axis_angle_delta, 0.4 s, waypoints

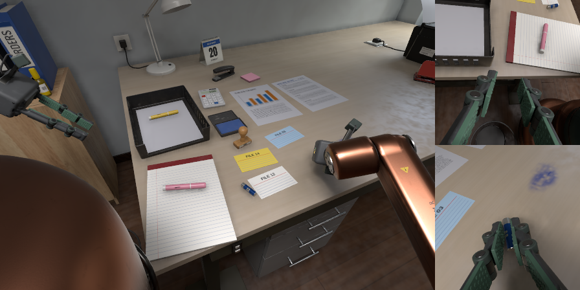R 753 -369 28, 77 5 -63, 6 -100 -1, 13. L 443 257 176, 33 -59 -73, -87 -49 0, 35. Camera 163 -265 517, 68 31 -67, 39 -92 -3

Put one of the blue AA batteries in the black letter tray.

right position: -1.0 6.8 9.9; rotation: 0.10 -0.35 0.93 0.5; gripper: 0.0
left position: 0.0 0.0 0.0
